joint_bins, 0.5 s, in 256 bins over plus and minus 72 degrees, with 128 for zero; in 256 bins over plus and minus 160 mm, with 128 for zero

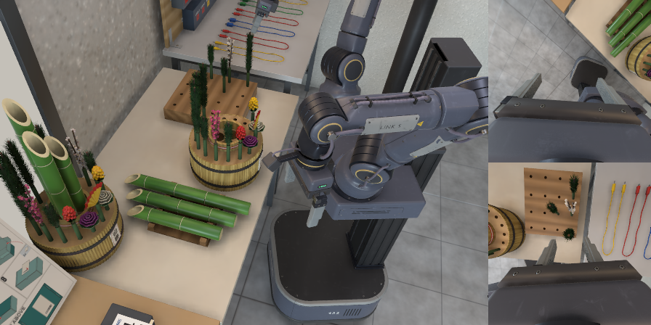R joints -19 -15 -47 109 -26 56 -12, 326 -458 332, 30 -6 -95, -18 -98 0, 52. L joints -23 -15 -31 95 -28 93 5, 295 403 433, 3 1 -100, 26 -97 0, 110. Torso joints 525. Base. Camera 465 936 1142, -6 -67 -74, -100 5 3

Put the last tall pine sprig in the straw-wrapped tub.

127 132 123 130 131 122 125 121 128 128 128 128 128 128 128 255 128 128 128 128
